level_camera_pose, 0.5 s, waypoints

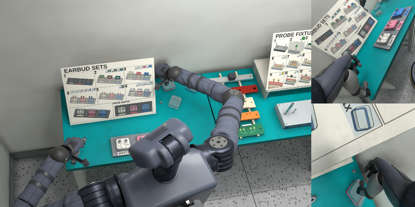R 153 1630 1111, 16 98 13, -65 1 76, 13, tips 18 27 106, 17 67 108, 6 43 74, -10 40 66, -21 40 59. L -218 1582 667, 0 100 0, -33 0 -94, 32, tips 16 -14 108, 16 -79 109, 6 -43 74, -10 -40 66, -21 -39 60. Base. Camera 1659, 6 86 51, 100 -7 0
R538907528516598513435501576013t500500500i500500500m500500500r500500500l500500500 L445895417500600500467500406032t500500500i500500500m500500500r500500500l500500500 B500500500

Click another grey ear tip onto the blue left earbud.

R534909528517598513435501576014t500500501i500499500m500500499
